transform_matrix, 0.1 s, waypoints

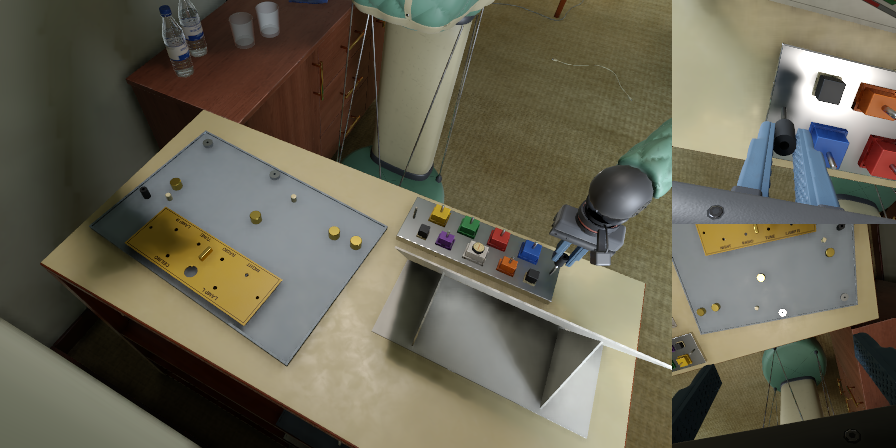R 736 -80 1365, 0 0 -100, 0 -100 0, 110. L 555 619 908, 0 0 -100, 6 -100 0, 17. Camera 1184 457 1660, -49 -30 -82, -53 85 1
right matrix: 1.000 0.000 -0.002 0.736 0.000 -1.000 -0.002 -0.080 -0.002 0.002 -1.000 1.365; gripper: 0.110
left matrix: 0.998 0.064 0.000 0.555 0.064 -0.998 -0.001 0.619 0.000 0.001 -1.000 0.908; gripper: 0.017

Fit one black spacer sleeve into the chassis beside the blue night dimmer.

right matrix: 1.000 0.001 0.000 0.736 0.001 -1.000 -0.001 -0.080 0.000 0.001 -1.000 1.365
left matrix: 0.998 0.063 0.004 0.556 0.063 -0.998 -0.002 0.619 0.004 0.003 -1.000 0.906; gripper: 0.000
